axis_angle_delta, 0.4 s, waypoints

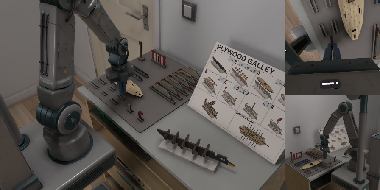R 382 87 87, 0 1 -100, 97 -25 0, 5. Base. Camera -158 -674 840, 50 58 -65, 73 -68 -5

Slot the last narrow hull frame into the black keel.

position: 1.4 -15.4 1.2; rotation: -0.02 -0.01 -1.00 20.2; gripper: 0.0
base: 0.0 0.0 0.0
